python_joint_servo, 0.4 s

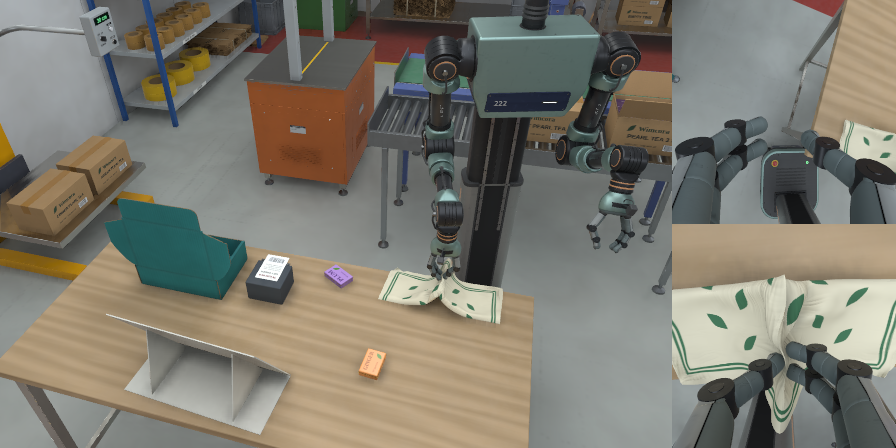R joints -16 -3 105 -3 -89 105, 327 -222 95, 0 0 -100, -28 -96 0, 0, tips 0 -8 146, 12 10 146, -12 9 147. L joints -10 -6 132 3 -100 89, 420 192 290, 38 -14 -91, -3 -99 14, 31, tips 0 25 145, 12 -23 147, -12 -23 147. Torso joints 930. Base. Camera 1593 -466 1297, -78 -5 -62, -3 100 -4
right.servo_j([-0.278, -0.058, 1.834, -0.053, -1.555, 1.836])
right.gripper.move(0.000)
right.move_thumb(0.000, -0.008, 0.146)
right.move_index(0.012, 0.010, 0.146)
right.move_middle(-0.012, 0.009, 0.147)
left.servo_j([-0.166, -0.109, 2.306, 0.044, -1.746, 1.549])
left.gripper.move(0.031)
left.move_thumb(0.000, 0.025, 0.145)
left.move_index(0.012, -0.023, 0.147)
left.move_middle(-0.012, -0.023, 0.147)
torso.move(0.930)
base.move(0.000, 0.000, 0.000)

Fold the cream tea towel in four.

right.servo_j([-0.273, -0.056, 1.812, -0.051, -1.538, 1.838])
right.gripper.move(0.031)
right.move_thumb(0.000, -0.028, 0.146)
right.move_index(0.012, 0.030, 0.146)
right.move_middle(-0.012, 0.029, 0.147)
left.move_thumb(0.000, 0.025, 0.146)
left.move_middle(-0.012, -0.024, 0.146)
